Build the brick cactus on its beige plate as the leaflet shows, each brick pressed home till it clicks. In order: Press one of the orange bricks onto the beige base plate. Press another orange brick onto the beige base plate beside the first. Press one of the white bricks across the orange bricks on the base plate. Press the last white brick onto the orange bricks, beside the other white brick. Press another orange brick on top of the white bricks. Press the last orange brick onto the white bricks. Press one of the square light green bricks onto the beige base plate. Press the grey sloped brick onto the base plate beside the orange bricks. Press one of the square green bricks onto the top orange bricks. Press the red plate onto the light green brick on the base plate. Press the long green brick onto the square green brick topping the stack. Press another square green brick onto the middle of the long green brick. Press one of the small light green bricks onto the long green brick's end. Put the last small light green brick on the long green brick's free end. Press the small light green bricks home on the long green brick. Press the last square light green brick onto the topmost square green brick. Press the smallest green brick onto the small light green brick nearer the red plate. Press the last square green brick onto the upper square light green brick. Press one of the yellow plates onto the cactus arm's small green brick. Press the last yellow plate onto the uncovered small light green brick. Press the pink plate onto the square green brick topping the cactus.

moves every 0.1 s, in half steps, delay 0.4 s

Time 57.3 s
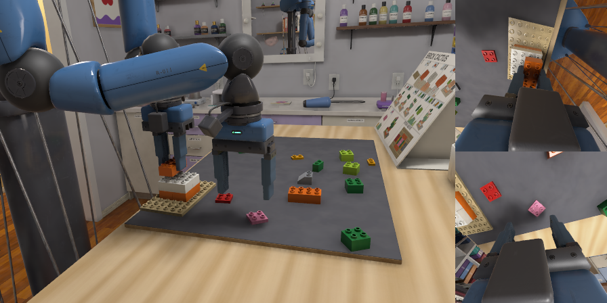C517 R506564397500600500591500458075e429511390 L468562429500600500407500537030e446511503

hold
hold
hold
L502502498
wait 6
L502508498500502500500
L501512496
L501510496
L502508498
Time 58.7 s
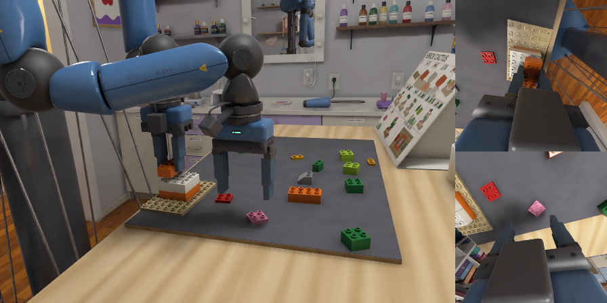C517 R506564397500600500591500458075e429511390 L468562428500600500407500537030e446511503

hold
L502506500
hold
hold
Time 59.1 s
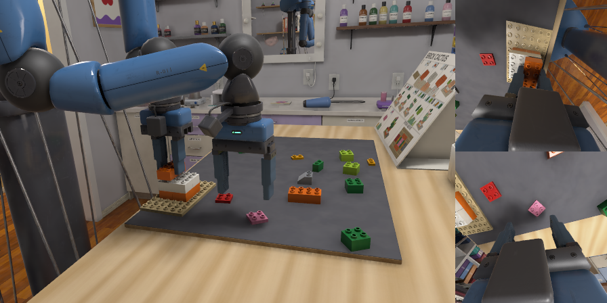C517 R506564397500600500591500458075e429511390 L468564428500600500408500538030e446511502

L504512499
L504520499
L504530499
L504536499
L504532499
hold
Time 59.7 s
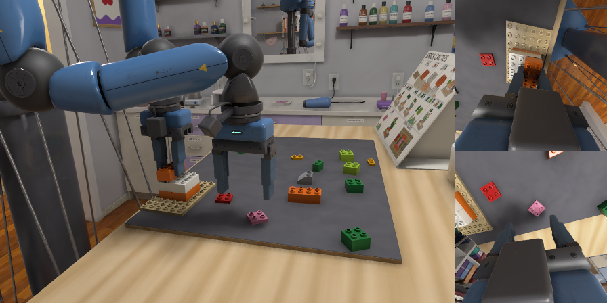C517 R505564397500600500591500458075e429511390 L468564428500600500408500538030e446511502

L504522499
L504514499
L502506500
L502502500
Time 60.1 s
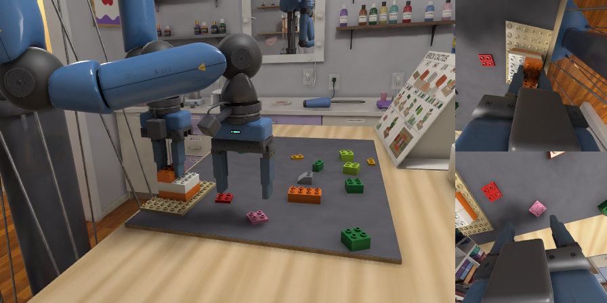C517 R505564398501600500591499458075e429511390 L468565428500600500408500538030e446511502

hold
hold
hold
hold
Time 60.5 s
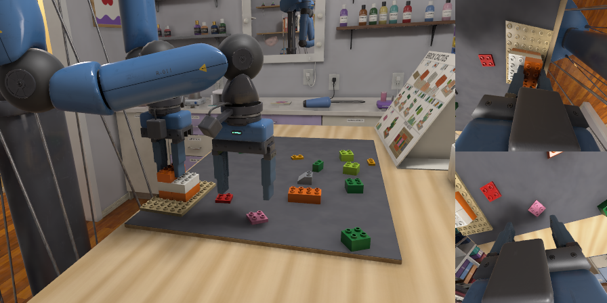C517 R506564397500600500591500458075e429511390 L468565428500600500408500538030e446511503

L504502499500500500519
hold
hold
hold
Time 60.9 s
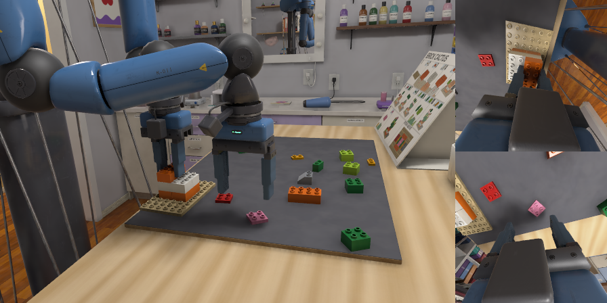C517 R506564397500600500591500458075e429511390 L468565428500600500408500538030e446511503

hold
hold
L502496498
L502482498
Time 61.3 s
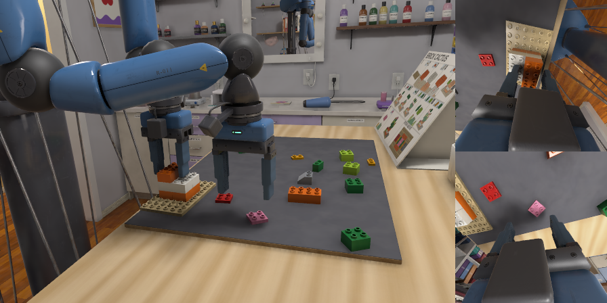C517 R506564397500600500591500458075e429511390 L468565428500600500408500538049e446511503

L516470507500504500500
L537468526500510500500
L558482542500516500500
L572502552500524500500
L573520554502526500500
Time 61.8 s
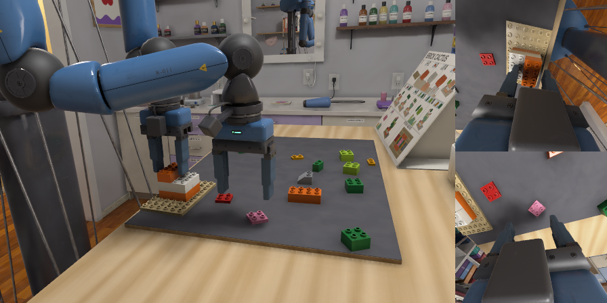C517 R506564397500600500591500458075e429511390 L468561428500600500408500539049e446511503

L565532547502524500500
L548536532502520500500
L527532517500514498500
L514524508500508498500
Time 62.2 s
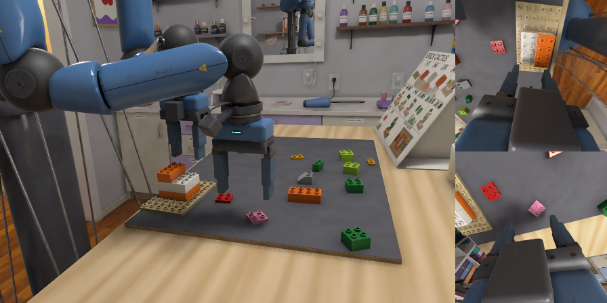C517 R506564397500600500591500458075e429511390 L479558437500600499413500549049e442511504

hold
L504506501
hold
hold
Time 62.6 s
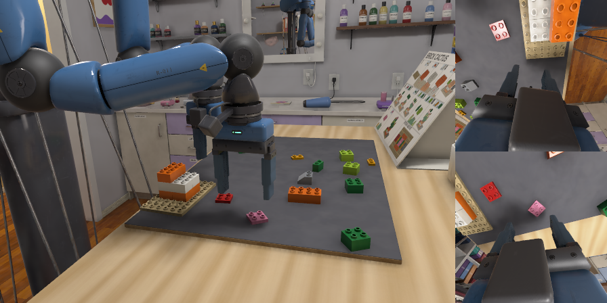C517 R506564397500600500591500458075e429511390 L489565444500600499422500562049e439511503

B500502498
B499508492
B497516483
B496525475
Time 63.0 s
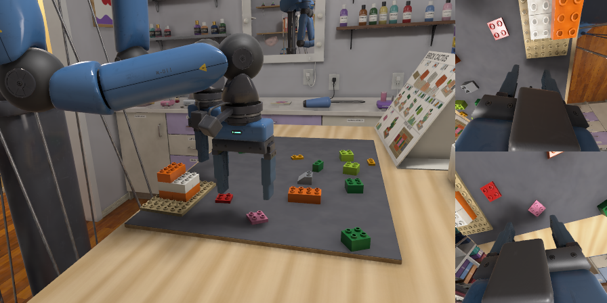C517 R506564397500600500591500458075e429511390 L490565445500600500422500563049e439511503

B495532468
B495538461
B494543456
B494547453
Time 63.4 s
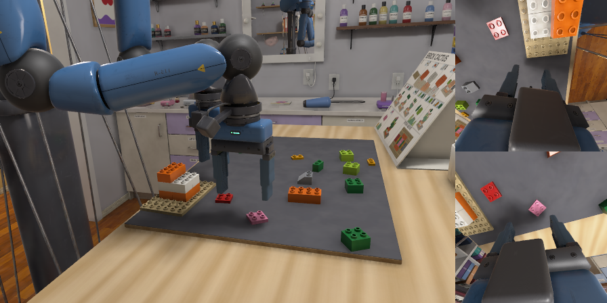C517 R504565398500600500589500455075e427511396 L490565446500600500424500565049e443511508

B494548451
B494548451
B494546452
B495543455
